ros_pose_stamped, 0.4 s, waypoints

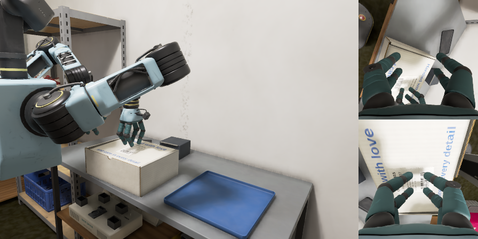R 400 -61 149, 2 0 -100, -100 -9 -2, 20, tips 19 -18 132, 19 18 131, -19 18 131, -19 -18 131. L 334 80 204, 43 29 -85, 71 47 52, 69, tips 19 43 131, 19 -43 131, -19 -43 131, -19 42 131. Base. Camera -147 -752 426, 75 62 -21, 64 -76 3
right_pose: {position: {x: 0.4004, y: -0.0610, z: 0.1486}, orientation: {x: -0.738, y: 0.675, z: -0.006, w: 0.007}}
right_gripper: {position: 0.0198}
right_thumb: {thumb_x: 0.0191, thumb_y: -0.0177, thumb_z: 0.1316}
right_index: {index_x: 0.0186, index_y: 0.0183, index_z: 0.1311}
right_middle: {middle_x: -0.0186, middle_y: 0.0178, middle_z: 0.1311}
right_ring: {ring_x: -0.0186, ring_y: -0.0180, ring_z: 0.1310}
left_pose: {position: {x: 0.3336, y: 0.0804, z: 0.2037}, orientation: {x: 0.455, y: 0.848, z: 0.240, w: 0.128}}
left_gripper: {position: 0.0690}
left_thumb: {thumb_x: 0.0186, thumb_y: 0.0427, thumb_z: 0.1313}
left_index: {index_x: 0.0186, index_y: -0.0425, index_z: 0.1315}
left_middle: {middle_x: -0.0186, middle_y: -0.0431, middle_z: 0.1310}
left_ring: {ring_x: -0.0186, ring_y: 0.0425, ring_z: 0.1313}
base: {forward: 0.0000, left: 0.0000, turn_left: 0.000}

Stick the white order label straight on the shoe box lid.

right_pose: {position: {x: 0.4144, y: -0.1636, z: 0.1799}, orientation: {x: -0.738, y: 0.674, z: -0.005, w: 0.006}}
right_gripper: {position: 0.0700}
right_thumb: {thumb_x: 0.0181, thumb_y: -0.0427, thumb_z: 0.1306}
right_index: {index_x: 0.0186, index_y: 0.0433, index_z: 0.1311}
right_middle: {middle_x: -0.0186, middle_y: 0.0428, middle_z: 0.1311}
right_ring: {ring_x: -0.0186, ring_y: -0.0430, ring_z: 0.1310}
left_pose: {position: {x: 0.3332, y: 0.0796, z: 0.2037}, orientation: {x: 0.455, y: 0.848, z: 0.240, w: 0.128}}
left_gripper: {position: 0.0696}
left_thumb: {thumb_x: 0.0186, thumb_y: 0.0430, thumb_z: 0.1313}
left_index: {index_x: 0.0186, index_y: -0.0429, index_z: 0.1314}
left_middle: {middle_x: -0.0186, middle_y: -0.0431, middle_z: 0.1315}
left_ring: {ring_x: -0.0186, ring_y: 0.0429, ring_z: 0.1313}
base: {forward: -0.0002, left: -0.0002, turn_left: 0.000}
